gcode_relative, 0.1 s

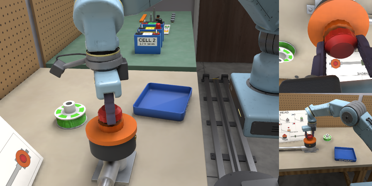R 524 450 147, -1 1 -100, -33 94 1, 45. Camera 382 916 426, 14 -87 -46, -99 -14 -3

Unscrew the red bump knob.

G91 G1 X0.3 Y-0.9 Z0.0 A0.0 B0.0 C0.0 S34.7
